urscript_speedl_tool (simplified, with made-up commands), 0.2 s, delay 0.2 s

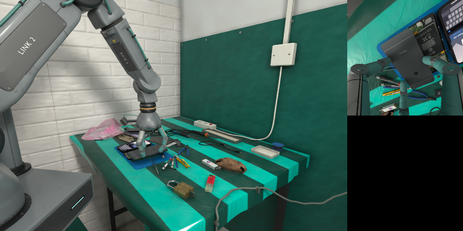R -95 283 650, 0 100 0, 43 0 90, 73, tips 0 -43 146, 44 26 146, -37 17 146. Camera 1077, 0 22 97, 100 1 0

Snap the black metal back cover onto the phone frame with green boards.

speedl(in_tool([0.093, 0.051, 0.015, 0.00, 0.00, 0.00]), a=5)
rq_move(149)
set_thumb([0.000, 0.000, 0.000])
set_index([0.000, 0.000, 0.000])
set_middle([0.000, 0.000, 0.000])
